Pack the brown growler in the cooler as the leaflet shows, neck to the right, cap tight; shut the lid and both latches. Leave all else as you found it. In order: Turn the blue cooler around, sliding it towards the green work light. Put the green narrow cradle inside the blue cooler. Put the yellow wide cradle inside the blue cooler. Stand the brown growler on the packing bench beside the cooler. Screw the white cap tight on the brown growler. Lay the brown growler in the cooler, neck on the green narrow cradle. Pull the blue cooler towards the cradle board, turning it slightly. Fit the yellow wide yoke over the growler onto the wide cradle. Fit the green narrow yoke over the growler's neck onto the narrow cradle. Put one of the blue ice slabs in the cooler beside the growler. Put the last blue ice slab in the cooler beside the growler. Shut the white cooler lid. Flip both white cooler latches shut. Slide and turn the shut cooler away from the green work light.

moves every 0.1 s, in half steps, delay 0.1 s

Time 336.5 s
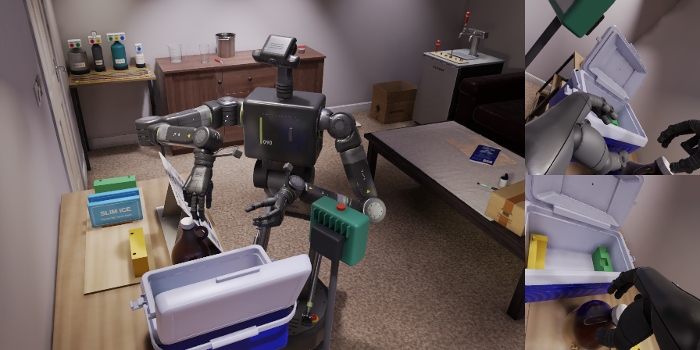C530 R456692532501600500473500404054t515512624i524581626m506581625r490541566l479539560e402657607 L497696535408504460460500592050t515486624i523421625m506420625r490460566l478461560e602725584

L555414437495496513500e528474478
L546408441497496514500e514474470
R500488502 L527396449499498512500e496466450
R500476502 L513392456501500511500e483458436
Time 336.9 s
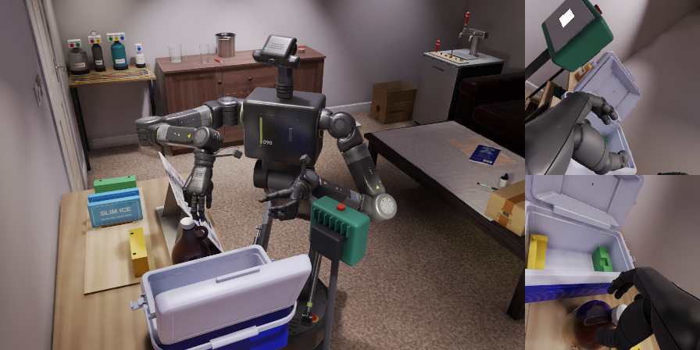C530 R456692532501600500473500404054t515512624i524581626m506581625r490541566l479539560e402657607 L506678523409494458458498591050t515486624i523421625m506420625r490460566l478461560e606718576

R504462501500498502500 L497382462504500509500e462452422
R508456502499496504500 L483378467506502508500e443444416
R520462501499488512500 L474370471508502508500e431434413
R535476500499480522500 L474370473508502508500e427426420
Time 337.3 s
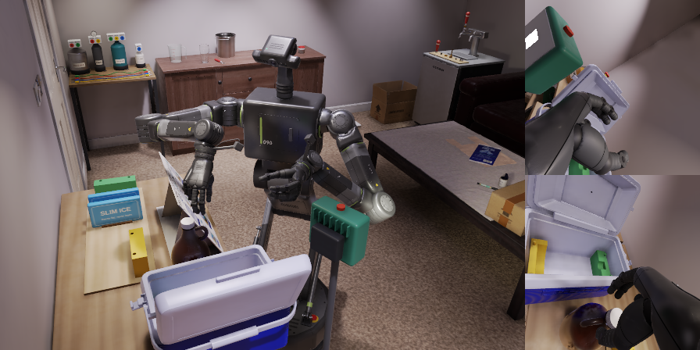C530 R458684532495600499479498402054t515512624i524581626m506581625r490541566l479539560e403653605 L503650515409490459460490591050t515486624i523421625m506420625r490460566l478461560e596707560

R554492499498470533500 L474368473508502508500e425420428
R566504500498466541500 L474372473508504508500e427416436
R566514500498462543500 L477384476506504508500e436420451
R560524500498462543500 L482402481505502505500e449430465
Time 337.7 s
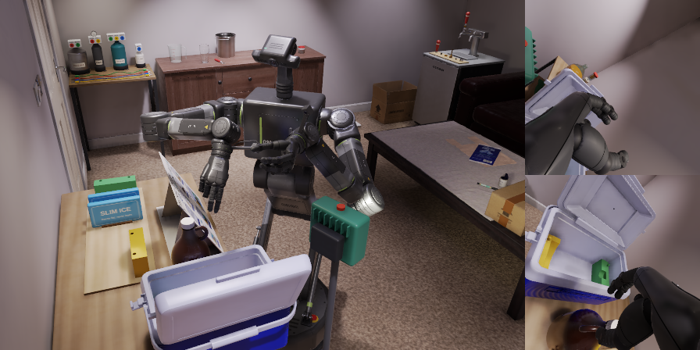C530 R469685531469595493505494400054t515512624i524581626m506581625r490541566l479539560e412648596 L498625509409487461463483591050t515486624i523421625m506420625r490460566l478461560e581690547

R546540505498462543500 L488438489503500503500e470454480
R533558508498462543500 L494470499
R522566510499466539500
R515558508499470531500
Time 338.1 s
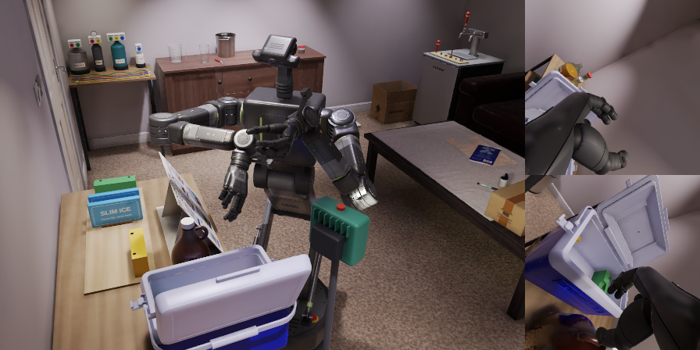C530 R474695531448584483528497404054t515512624i524581626m506581625r490541566l479539560e419649591 L496619508409487460463482591050t515486624i523421625m506420625r490460566l478461560e577684544

R509538506499480520500
R503516503
hold
hold
